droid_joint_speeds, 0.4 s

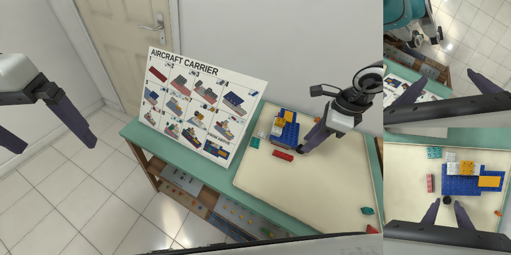R joints 100 79 -109 104 -90 80 -25, 405 -438 54, 0 0 -100, 76 -65 0, 44. L joints 133 61 -109 123 -63 95 -119, 340 250 244, 0 0 -100, 0 100 0, 128. Torso joints 332. Base. Camera 146 -7 496, 64 -6 -77, -9 -100 0

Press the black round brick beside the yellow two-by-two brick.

[-0.01, 0.01, -0.01, 0.01, -0.01, -0.02, 0.00, 0.65, 0.00, 0.00, 0.00, 0.00, 0.00, 0.00, 0.00, 0.00, 0.000, 0.000, 0.000, 0.000]
